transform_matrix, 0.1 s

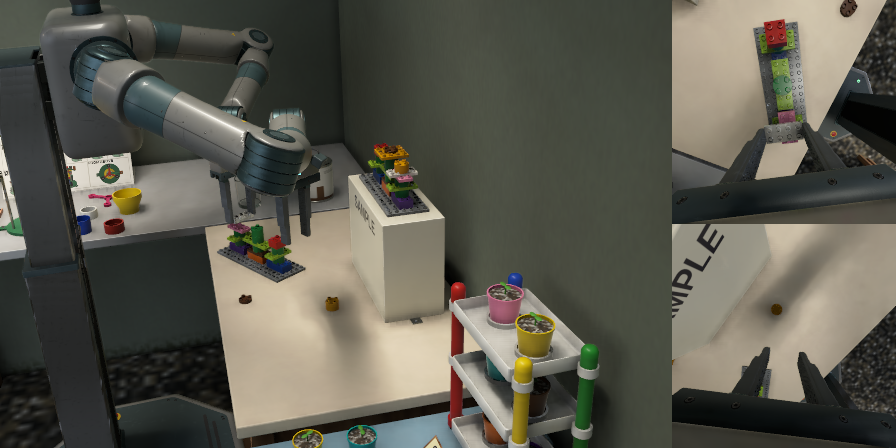R 430 -249 178, 0 0 -100, -89 -46 0, 48. L 351 75 112, 0 0 -100, -88 -48 0, 63. Base. Camera 109 -1808 911, 24 88 -41, 96 -28 -5
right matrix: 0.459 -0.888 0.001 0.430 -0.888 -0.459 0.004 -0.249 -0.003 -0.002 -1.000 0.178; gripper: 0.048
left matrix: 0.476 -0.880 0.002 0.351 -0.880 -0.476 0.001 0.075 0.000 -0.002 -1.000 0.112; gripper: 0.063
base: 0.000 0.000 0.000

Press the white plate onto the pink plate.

right matrix: 0.459 -0.888 0.001 0.430 -0.888 -0.459 0.001 -0.249 -0.001 -0.002 -1.000 0.178
left matrix: 0.464 -0.886 -0.001 0.343 -0.886 -0.464 0.005 0.073 -0.005 -0.001 -1.000 0.106; gripper: 0.053
